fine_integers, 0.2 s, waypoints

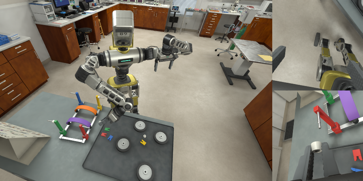R 478 -256 210, -5 -80 -60, -83 37 -43, 16. L 269 240 388, 0 0 -100, 0 -100 0, 110. Base. Camera 948 -229 883, -69 27 -67, 33 94 5
47773,-25648,21019,11282,-21908,10614,1589,26904,24006,38752,31407,24,-3,11000,0,0,0

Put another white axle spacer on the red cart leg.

47764,-25616,21026,11287,-21898,10623,0,26876,24028,38753,31405,26,5,11000,0,-2,-661
